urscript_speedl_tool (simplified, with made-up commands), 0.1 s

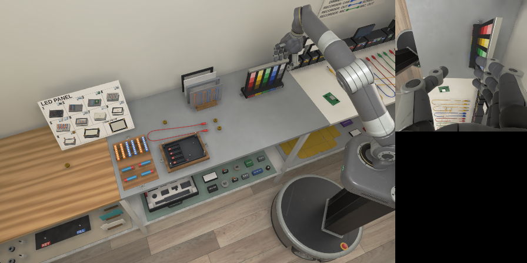R 466 1006 1092, -2 100 3, -36 -3 93, 60, tips 0 -42 176, 30 41 179, 0 41 178, -30 41 178. Base. Camera 1334, 0 84 54, 100 0 0

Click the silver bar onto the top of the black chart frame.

speedl(in_tool([-0.003, -0.045, -0.018, 0.00, 0.00, 0.00]), a=5)
rq_move(155)
set_thumb([0.000, 0.000, 0.000])
set_index([0.000, 0.000, 0.000])
set_middle([0.000, 0.000, 0.000])
set_ring([0.000, 0.000, 0.000])
set_base([0.000, 0.000, 0.00])
